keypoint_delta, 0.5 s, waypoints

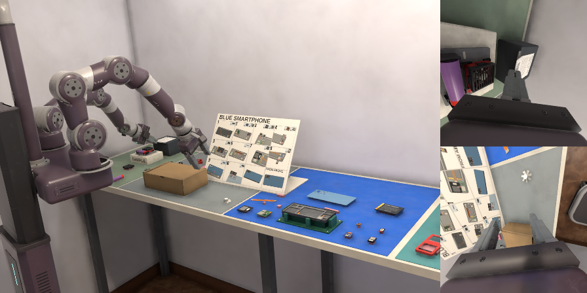R -123 544 1722, 30 88 38, -54 48 -69, 66. L -404 626 2369, 52 59 62, 38 -81 45, 2. Base. Camera 716, -3 28 96, 100 10 0

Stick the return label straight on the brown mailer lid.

R500500501 L493477487504483509509477515 B500500500
